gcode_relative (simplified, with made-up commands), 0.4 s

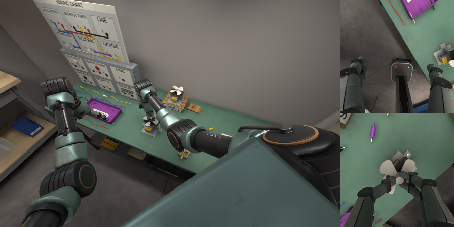R 602 -178 958, -7 0 -100, -99 15 7, 4, tips 0 -9 143, 12 13 146, -12 11 145. L 620 117 1077, 0 0 -100, 0 -100 0, 126, tips 0 75 145, 12 -74 147, -12 -74 147. Base. Camera 123 -38 1620, 53 -31 -79, -51 -86 0

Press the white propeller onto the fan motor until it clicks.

T1 G91 G1 X-0.6 Y-0.1 Z0.5 A0.0 B0.0 C0.0 S0.0
T1 M100 (thumb) 0.0 -23.6 17.8
T1 M100 (index) 0.0 21.6 12.4
T1 M100 (middle) 0.0 19.7 11.3
T2 G91 G1 X-0.6 Y-0.2 Z0.4
